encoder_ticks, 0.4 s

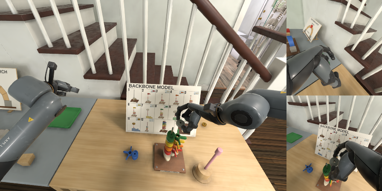R joints 111 100 -122 129 -82 24 -130, 449 -124 1027, -11 52 -85, 99 8 -8, 16, tips 17 23 108, 26 67 109, 6 44 65, -13 42 59. L joints 5 53 1 130 22 -80 115, 583 354 1084, 66 -39 -64, -42 -90 11, 26, tips 17 -17 108, 27 -76 110, 6 -44 75, -13 -41 66. Torso joints 655. Base. Head 3 39. Camera 136 5 1421, 77 4 -63, 5 -100 0
3312,3182,662,3511,1112,2326,571,16,17,23,108,26,67,109,6,44,65,-13,42,59,2107,2648,2054,3526,2298,1141,3352,26,17,-17,108,27,-76,110,6,-44,75,-13,-41,66,655,0,0,2048,2081,2494

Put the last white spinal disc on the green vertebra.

3306,3181,665,3514,1126,2321,551,13,18,25,107,26,64,108,6,44,67,-13,41,60,2107,2648,2054,3526,2298,1141,3352,27,17,-17,108,27,-76,110,6,-44,75,-13,-41,66,655,0,0,2048,2081,2494
